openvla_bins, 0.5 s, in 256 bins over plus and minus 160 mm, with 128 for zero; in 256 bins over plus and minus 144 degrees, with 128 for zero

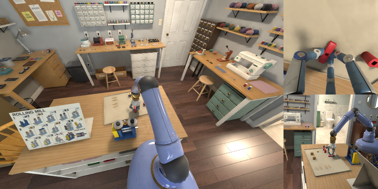R -52 141 933, -1 70 72, 98 -13 13, 10, tips 0 -27 146, 4 2 145, -6 3 145. Base. Camera 784, 0 -70 -72

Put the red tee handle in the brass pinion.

128 105 104 128 128 128 35 128 128 128 128 128 128 128 128 128 128 128 128
